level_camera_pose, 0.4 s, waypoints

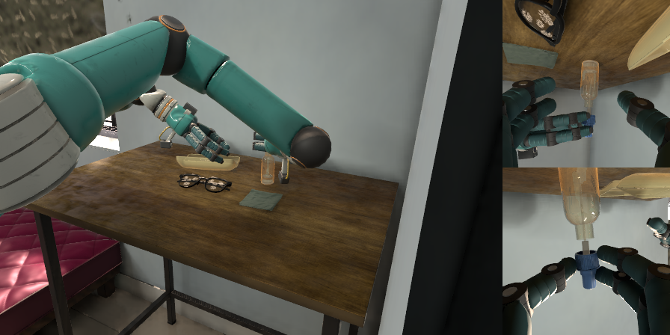R 52 212 790, -23 21 95, -97 -6 -22, 17, tips 0 -17 146, 12 18 147, -12 15 146. L -65 239 793, 81 59 -4, 4 1 100, 60, tips 0 39 146, 12 -37 147, -12 -37 147. Camera 323, 1 34 94, 100 -3 0
R513553447477521595403494478017t500500500i500500500m500500500 L484560448581559496504501600060t500500500i500500500m500500500

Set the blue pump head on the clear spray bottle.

R513557447477521595403494478002t500509497i500493498m500493498
